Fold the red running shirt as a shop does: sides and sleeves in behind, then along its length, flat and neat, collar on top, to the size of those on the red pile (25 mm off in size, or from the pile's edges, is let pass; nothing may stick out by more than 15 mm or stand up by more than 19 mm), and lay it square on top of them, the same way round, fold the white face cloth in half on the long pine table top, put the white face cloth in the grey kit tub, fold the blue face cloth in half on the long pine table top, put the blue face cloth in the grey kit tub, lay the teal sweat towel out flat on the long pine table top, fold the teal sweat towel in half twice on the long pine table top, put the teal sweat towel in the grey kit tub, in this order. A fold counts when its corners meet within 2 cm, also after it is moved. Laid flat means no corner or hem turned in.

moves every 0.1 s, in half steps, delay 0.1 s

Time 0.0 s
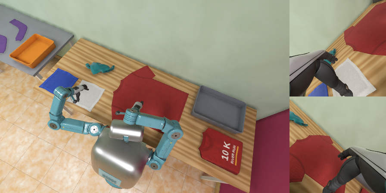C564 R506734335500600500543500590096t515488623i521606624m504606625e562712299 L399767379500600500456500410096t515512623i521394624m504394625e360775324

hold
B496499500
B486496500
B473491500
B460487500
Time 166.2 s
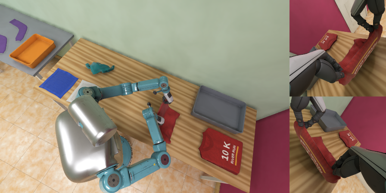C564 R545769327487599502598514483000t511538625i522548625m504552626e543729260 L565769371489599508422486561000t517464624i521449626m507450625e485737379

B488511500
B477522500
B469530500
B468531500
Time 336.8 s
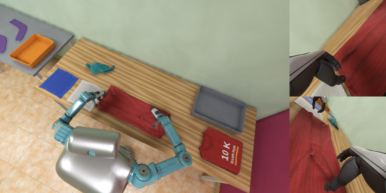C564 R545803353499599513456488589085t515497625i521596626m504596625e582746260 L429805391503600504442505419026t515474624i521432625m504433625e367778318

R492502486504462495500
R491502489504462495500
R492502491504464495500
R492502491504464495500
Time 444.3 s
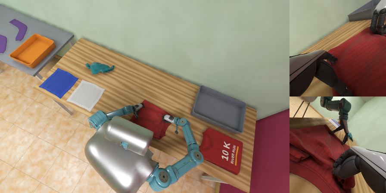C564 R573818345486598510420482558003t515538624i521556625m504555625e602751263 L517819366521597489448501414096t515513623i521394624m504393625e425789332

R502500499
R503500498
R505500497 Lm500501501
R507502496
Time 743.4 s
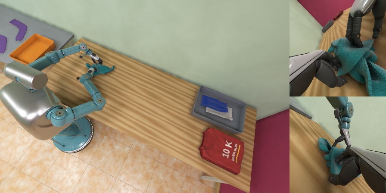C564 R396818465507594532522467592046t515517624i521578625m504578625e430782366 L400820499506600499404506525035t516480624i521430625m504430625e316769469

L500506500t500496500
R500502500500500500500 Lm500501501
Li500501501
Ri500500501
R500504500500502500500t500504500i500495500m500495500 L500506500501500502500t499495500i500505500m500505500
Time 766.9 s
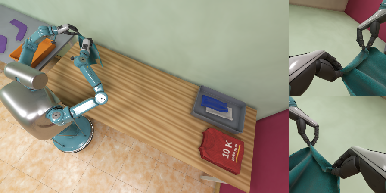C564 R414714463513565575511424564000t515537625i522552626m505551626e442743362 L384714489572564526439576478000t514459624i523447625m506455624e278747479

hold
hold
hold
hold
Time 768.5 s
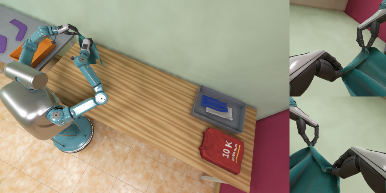C564 R414714463513565575511424564000t515537625i522552626m505551626e442743362 L384714489572564526439576478000t514459624i523447625m506455624e278747479

hold
hold
hold
hold
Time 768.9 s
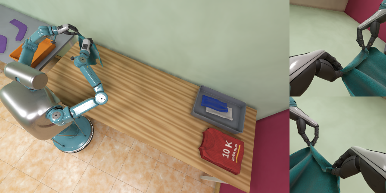C564 R414714463513565575511424564000t515537625i522552626m505551626e442743362 L384714489572564526439576478000t514459624i523447625m506455624e278747479

hold
hold
hold
hold
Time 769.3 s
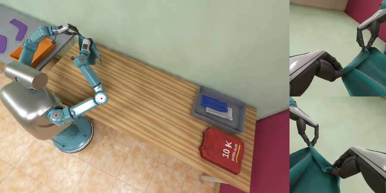C564 R414714463513565575511424564000t515537625i522552626m505551626e442743362 L384714489572564526439576478000t514459624i523447625m506455624e278747479

hold
hold
hold
hold
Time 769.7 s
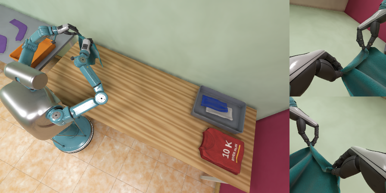C564 R414714463513565575511424564000t515537625i522552626m505551626e442743362 L384714489572564526439576478000t514459624i523447625m506455624e278747479

hold
hold
hold
hold
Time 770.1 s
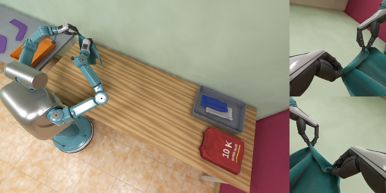C564 R414714463513565575511424564000t515537625i522552626m505551626e442743362 L384714489572564526439576478000t514459624i523447625m506455624e278747479

hold
hold
hold
hold
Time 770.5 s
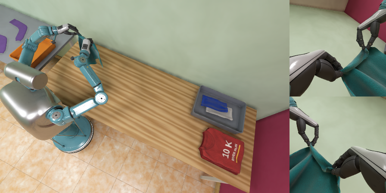C564 R414714463513565575511424564000t515537625i522552626m505551626e442743362 L384714489572564526439576478000t514459624i523447625m506455624e278747479

hold
hold
hold
hold
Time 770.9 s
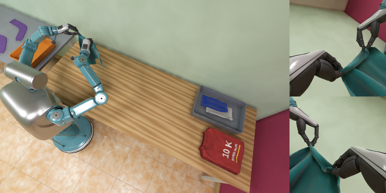C564 R414714463513565575511424564000t515537625i522552626m505551626e442743362 L384714489572564526439576478000t514459624i523447625m506455624e278747479

hold
hold
hold
hold
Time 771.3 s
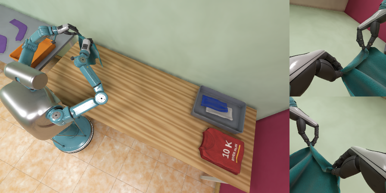C564 R414714463513565575511424564000t515537625i522552626m505551626e442743362 L384714489572564526439576478000t514459624i523447625m506455624e278747479

hold
hold
hold
hold
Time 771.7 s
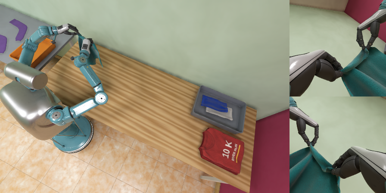C564 R414714463513565575511424564000t515537625i522552626m505551626e442743362 L384714489572564526439576478000t514459624i523447625m506455624e278747479

hold
hold
hold
hold
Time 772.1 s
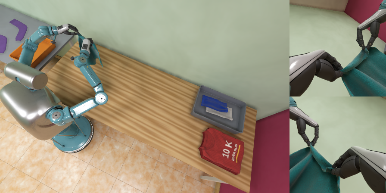C564 R414714463513565575511424564000t515537625i522552626m505551626e442743362 L384714489572564526439576478000t514459624i523447625m506455624e278747479

hold
hold
hold
hold
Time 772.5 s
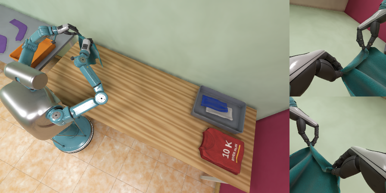C564 R414714463513565575511424564000t515537625i522552626m505551626e442743362 L384714489572564526439576478000t514459624i523447625m506455624e278747479

hold
hold
hold
hold
hold
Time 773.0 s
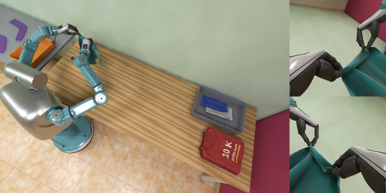C564 R414714463513565575511424564000t515537625i522552626m505551626e442743362 L384714489572564526439576478000t514459624i523447625m506455624e278747479

hold
hold
hold
hold
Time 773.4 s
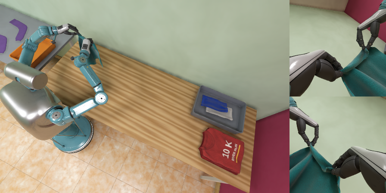C564 R414714463513565575511424564000t515537625i522552626m505551626e442743362 L384714489572564526439576478000t514459624i523447625m506455624e278747479

hold
hold
hold
hold
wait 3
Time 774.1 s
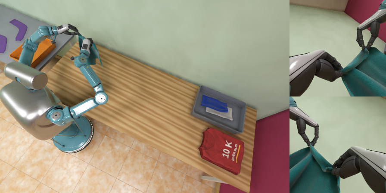C564 R414714463513565575511424564000t515537625i522552626m505551626e442743362 L384714489572564526439576478000t514459624i523447625m506455624e278747479

hold
hold
hold
hold
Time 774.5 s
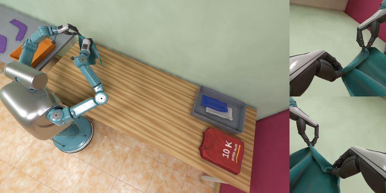C564 R414714463513565575511424564000t515537625i522552626m505551626e442743362 L384714489572564526439576478000t514459624i523447625m506455624e278747479

hold
hold
hold
hold
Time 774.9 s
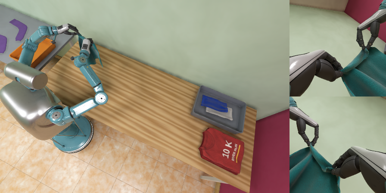C564 R414714463513565575511424564000t515537625i522552626m505551626e442743362 L384714489572564526439576478000t514459624i523447625m506455624e278747479

hold
R500498500
R500494500 L499500498497500499500
R500490500503500501500 L500500500496502500500
R498486501503502501500 L500500500494502501500
R497482502 L500500500493504500500
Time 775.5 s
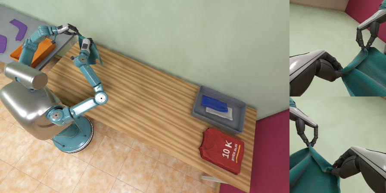C564 R414713463513564575511423563000t515537625i522552626m505551626e442742363 L384714489572565525439576477000t514459624i523447625m506455624e278747479

R497476502502502499500 L498500501491506501500
R497472502502504499500 L498500501489506502500
R497470502 L502500499487506501500
R495468503502504499500 L503502498485508502500
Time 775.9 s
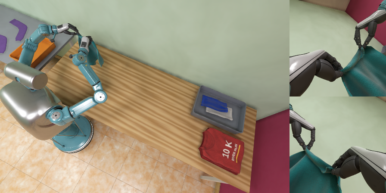C564 R414709464514564576512423562000t515537625i522552626m505551626e440740364 L383714488572567518438574475000t514459624i523446625m506455624e278747479

R496468505502504499500 L502502499485508502500
R496468505502504499500 L502502499487508501500
R495470503503504501500 L503502498487508501500
R495470503503504501500 L503502498485508502500
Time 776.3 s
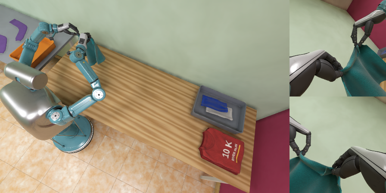C564 R413702464517563576513422562000t515537625i522552626m505551626e438735367 L384715488572569507435570471000t514459624i523446625m506455624e279747479

R493472504502504499500 L503502498484508500500
R493472504503504498500 L505502497484506500500
R493472504503506498500 L507504496481506500500i497517492
R494474506503506498500 L509504495479506501500
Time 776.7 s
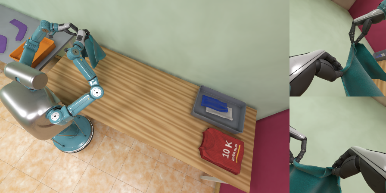C564 R412696465519562577515421560000t515537625i522552626m505551626e435731369 L385716487572570495433566466000t514458623i523446625m506455624e281747479

R492474507502506499500 L511506495479506501500
R491476505503506501500 L512504493478506499500
R491474505504508500500e485476507 L514504492478506499500
R491476505 L515504491479506501500e512498500
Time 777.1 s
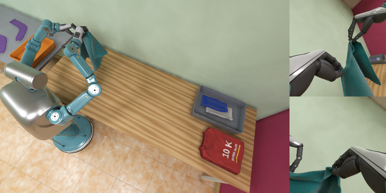C564 R410691467523560577517420558000t515537625i522552626m505551626e432727372 L387716485571568482432561460000t515458623i523446625m506455624e283748479

R491476505503506498500 L517506490479506501500
R493480504503506498500 L516504488481506500500
R494482506502506499500 L514508489484506500500
R496486505 L512506493487504501500
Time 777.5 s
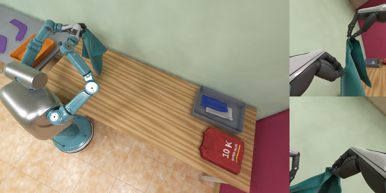C564 R409686467526558577519419555000t514537625i522552626m505551626e429723373 L390717483570565470430555455000t515458623i523446625m506455624e286749479

R497488502502504499500 L509504495490502499500
R496492500 L507502496493502500500
hold
R500498500 L502500499
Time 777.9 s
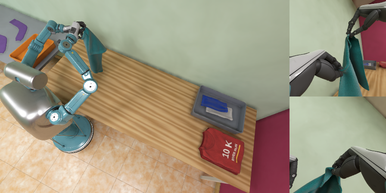C564 R408683468529558576520418554000t514537625i522552626m505551626e427721374 L392718481569562463429551452000t515458623i523446625m506455624e288750479

hold
R500498500
hold
hold
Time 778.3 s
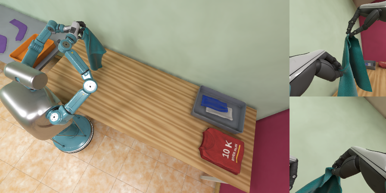C564 R408683468529558576520418554000t514537625i522552626m505551626e427721374 L393718481569561462428550452000t515458623i523446625m506455624e289749479

hold
Lt504476489i497516493
Lt502489495i498506497m498496500
Lt501513501i499485501m498477503
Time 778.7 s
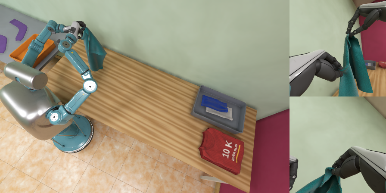C564 R408683469529558576520418554000t514537625i522552626m505551626e427720374 L393718481569561462428550452000t515458623i523446625m506455624e289749479

Lt501527502i499471501m500462503
Lt501535501i499474500m499468501
Lt500524500i498477498m500479498
Li497485498m499484497
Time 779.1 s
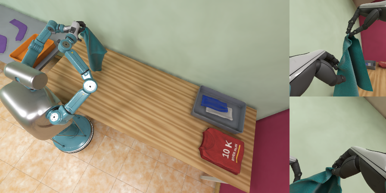C564 R408683469529558577520418554000t514537625i522552626m505551626e427720374 L393718481569562462428550452044t516481625i522421626m505422626e289749479

Li499495500m500488498
Lt500501500
Li500504501
Li501504500m500504501
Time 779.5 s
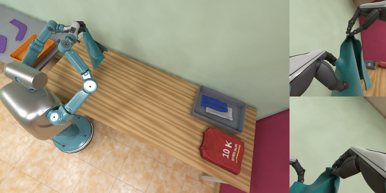C564 R408683469529557577520418554000t514537625i522552626m505551626e427720374 L393718481569562462428550452069t515492624i520410625m504407623e289749479

Lm500507502
Lm500507502
Li500501500
Lm500502500
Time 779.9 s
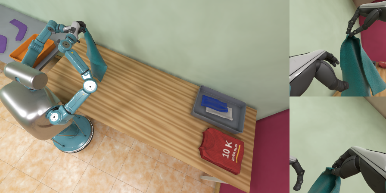C564 R408683469529558577520418554000t514537625i522552626m505551626e427721374 L393718481569561462428550452064t515492624i521414625m504412625e289749479

L498500501m500501500
L497500502498500501500
L491502505
L488502507496498500500
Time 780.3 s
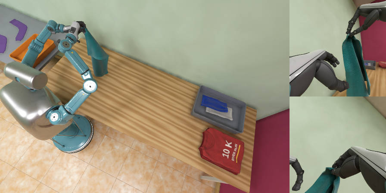C564 R408683469529558577520418554000t514537625i522552626m505551626e427721374 L392718481569562461428550451063t515492624i521414625m504414625e288749479

L484502508496498500500
L478502506494498501500
L472504508494498501500
L469508507494496501500
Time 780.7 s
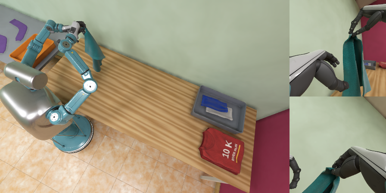C564 R408683469529558577520418554000t514537625i522552626m505551626e427721374 L390718482569561461429548449063t515492624i521414625m504414625e285750479

L466510506494496501500
L465510505494498501500
L464510503492498502500
L464514503492498502500
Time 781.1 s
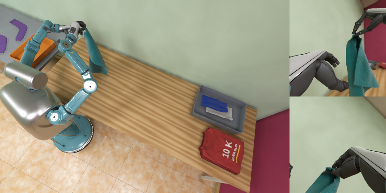C564 R408683469529558577520418554000t514537625i522552626m505551626e427721374 L382720483569559459429545445063t515492624i521414625m504414625e279752478

L462518500493498500500
L460522499493498500500
L456530496494496501500
L454538493492496502500
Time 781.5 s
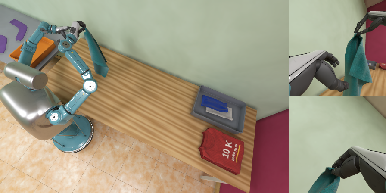C564 R408683469529558577520418554000t514537625i522552626m505551626e427721374 L375723484570558458430542442063t515492624i521414625m504414625e270754477

L452546490491498501500
L451550488493498500500
L452552487494498501500e420494464
L454550486494498501500
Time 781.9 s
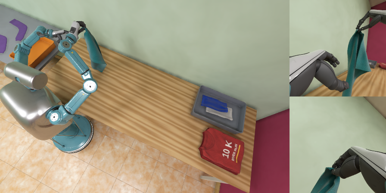C564 R408683469529558577520418554000t514537625i522552626m505551626e427721374 L364733482571555456432538437063t515492624i521414625m504414625e255757472

L462544488494498501500
L470536490
L480526494498500501500
L486516497498500501500
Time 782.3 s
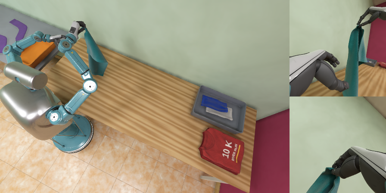C564 R408683468529557577520418554000t514537625i522552626m505551626e427721374 L357741479571554456433535435063t515492624i521414625m504414625e242753464

hold
hold
hold
hold
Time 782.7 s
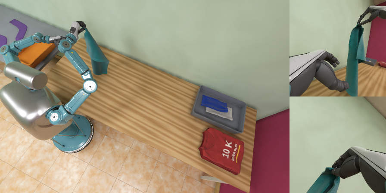C564 R408683469529558577520418554000t514537625i522552626m505551626e427721374 L354744478571554455433534435063t515492624i521414625m504414625e239752463

hold
hold
hold
hold
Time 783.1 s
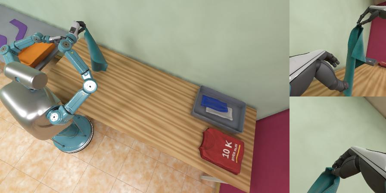C564 R408683469529558577520418554000t514537625i522552626m505551626e427721374 L354744478571554455433534435063t515492624i521414625m504414625e239752463

hold
hold
hold
hold
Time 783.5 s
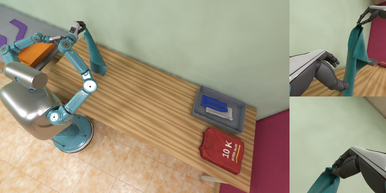C564 R408683469529558577520418554000t514537625i522552626m505551626e427721374 L354744478571554455433534435063t515492624i521414625m504414625e239752463

hold
hold
hold
hold
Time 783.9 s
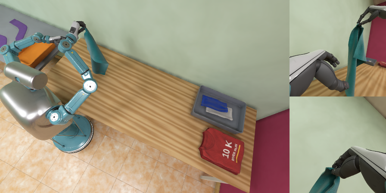C564 R408683469529558577520418554000t514537625i522552626m505551626e427721374 L354744478571554455433534435063t515492624i521414625m504414625e239752463

hold
hold
hold
hold
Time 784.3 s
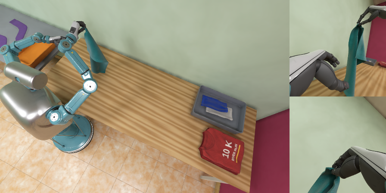C564 R408683469529558577520418554000t514537625i522552626m505551626e427721374 L354744478571554455433534435063t515492624i521414625m504414625e239752463

hold
hold
hold
hold
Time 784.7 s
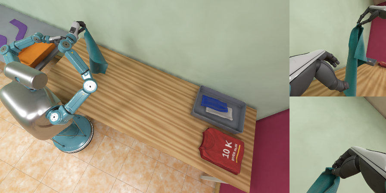C564 R408683469529558577520418554000t514537625i522552626m505551626e427721374 L354744478571554455433534435063t515492624i521414625m504414625e239752463

hold
hold
hold
hold
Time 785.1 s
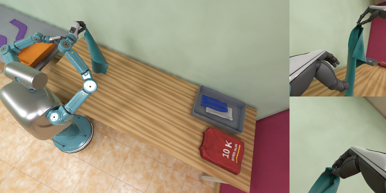C564 R408683469529558577520418554000t514537625i522552626m505551626e427721374 L354744478571554455433534435063t515492624i521414625m504414625e239752463

hold
hold
hold
hold
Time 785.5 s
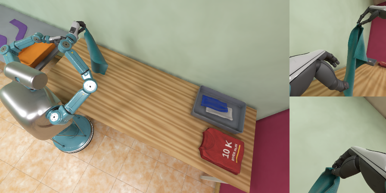C564 R408683469529558577520418554000t514537625i522552626m505551626e427721374 L354744478571554455433534435063t515492624i521414625m504414625e239752463

hold
hold
hold
hold
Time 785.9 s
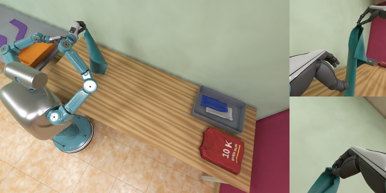C564 R408683469529558577520418554000t514537625i522552626m505551626e427721374 L354744478571554455433534435063t515492624i521414625m504414625e239752463

hold
hold
hold
hold
